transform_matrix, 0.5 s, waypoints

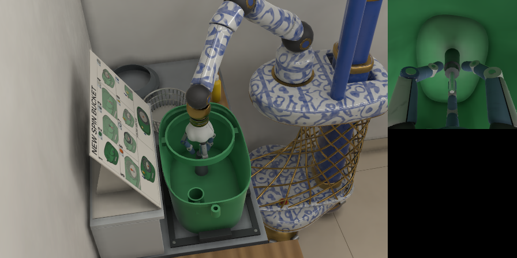R 461 315 101, 0 0 -100, -92 40 0, 40, tips 0 -28 146, 24 14 146, -24 14 147. Base. Camera 592 1432 1386, -7 -69 -72, -99 14 -4
matrix: -0.397 -0.918 0.001 0.461 -0.918 0.397 0.001 0.315 -0.001 0.000 -1.000 0.101; gripper: 0.040; thumb: 0.000 -0.028 0.146; index: 0.024 0.014 0.146; middle: -0.024 0.014 0.147
base: 0.000 0.000 0.000

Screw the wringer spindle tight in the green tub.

matrix: 0.624 -0.782 0.001 0.461 -0.782 -0.624 0.005 0.315 -0.003 -0.004 -1.000 0.100; index: 0.024 0.014 0.147
